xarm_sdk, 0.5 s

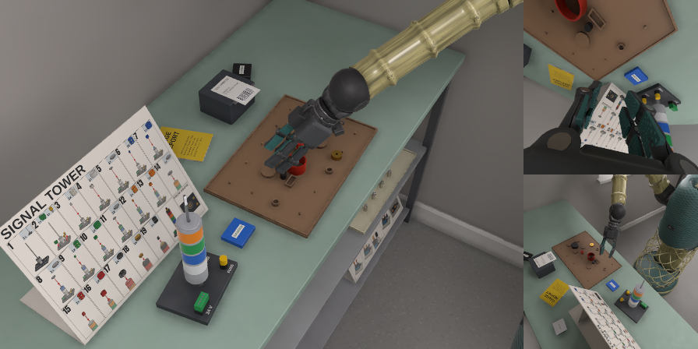R 782 -34 181, 51 33 -79, -55 83 -1, 42. Base. Camera 307 757 1122, 37 -57 -74, -84 -54 0
arm.set_servo_cartesian([781.9, -34.4, 180.5, -179.5, 37.5, -146.2])
arm.set_gripper_position(321)
base.move(0.0, 0.0, 0.0)

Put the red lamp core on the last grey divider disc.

arm.set_servo_cartesian([814.4, -149.0, 139.7, -179.6, 37.5, -133.5])
arm.set_gripper_position(283)
base.move(0.0, 0.1, 0.0)
